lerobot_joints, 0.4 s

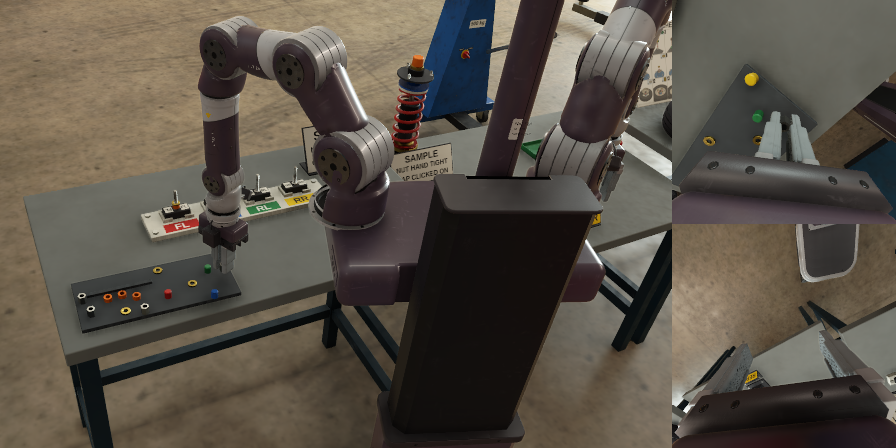R joints 40 20 15 131 0 14 -40, 269 -366 229, 0 0 -100, 0 100 0, 94. L joints 48 39 49 94 4 -2 88, 253 400 48, 0 0 -100, -66 -75 0, 14. Torso joints 885. Base. Camera -859 378 1013, 78 -15 -60, -12 -99 9
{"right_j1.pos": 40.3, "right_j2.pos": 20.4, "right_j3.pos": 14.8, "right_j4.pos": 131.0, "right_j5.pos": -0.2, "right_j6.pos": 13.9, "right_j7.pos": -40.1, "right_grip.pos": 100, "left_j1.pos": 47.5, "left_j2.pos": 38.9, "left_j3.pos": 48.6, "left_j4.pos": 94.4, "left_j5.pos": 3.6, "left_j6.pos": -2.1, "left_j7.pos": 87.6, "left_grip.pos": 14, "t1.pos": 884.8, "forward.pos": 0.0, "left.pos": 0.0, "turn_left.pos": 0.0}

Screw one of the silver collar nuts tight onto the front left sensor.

{"right_j1.pos": 40.4, "right_j2.pos": 18.5, "right_j3.pos": 17.8, "right_j4.pos": 129.2, "right_j5.pos": -0.1, "right_j6.pos": 14.6, "right_j7.pos": -40.3, "right_grip.pos": 100, "left_j1.pos": 42.5, "left_j2.pos": 49.7, "left_j3.pos": 25.2, "left_j4.pos": 92.0, "left_j5.pos": -0.8, "left_j6.pos": 13.1, "left_j7.pos": 117.9, "left_grip.pos": 9, "t1.pos": 884.3, "forward.pos": 0.0, "left.pos": 0.2, "turn_left.pos": 0.0}
